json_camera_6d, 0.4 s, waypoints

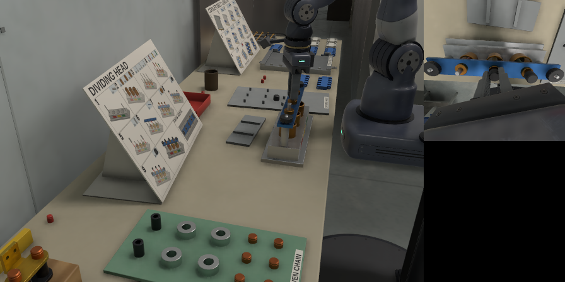R 224 -133 1156, 0 89 46, -6 -45 89, 20. Base. Camera 551, -1 -89 -46
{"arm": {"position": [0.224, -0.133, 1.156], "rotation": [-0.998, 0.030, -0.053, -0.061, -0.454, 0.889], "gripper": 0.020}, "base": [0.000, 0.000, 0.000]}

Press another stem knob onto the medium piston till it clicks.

{"arm": {"position": [0.224, -0.145, 1.149], "rotation": [-0.998, 0.033, -0.050, -0.060, -0.454, 0.889], "gripper": 0.010}, "base": [0.000, -0.001, 0.000]}
